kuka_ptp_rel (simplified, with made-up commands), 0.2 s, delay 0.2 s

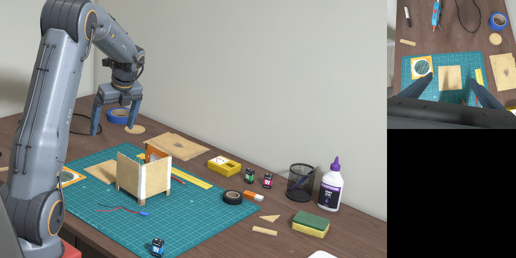R joints -27 22 99 19 49 -61, 618 343 159, 8 31 -95, 97 -23 1, 118. Torso joints 502. Camera -585 -998 937, 71 59 -39, 67 -74 8

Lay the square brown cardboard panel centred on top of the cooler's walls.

PTP_REL {A1 -0.83, A2 4.07, A3 -0.25, A4 -1.68, A5 -2.04, A6 -2.69}
GRIP(128.0)
